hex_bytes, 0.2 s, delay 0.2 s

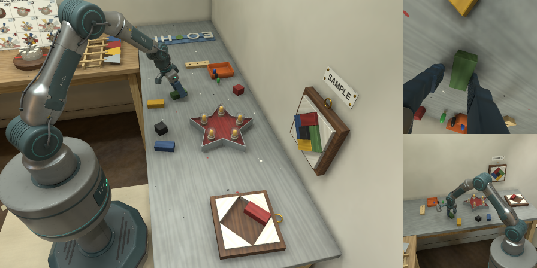R -119 794 1094, 30 94 17, -52 1 86, 52. Base. Camera 822, 0 72 70, 100 0 0

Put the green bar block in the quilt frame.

800800800800800800AB2800800800
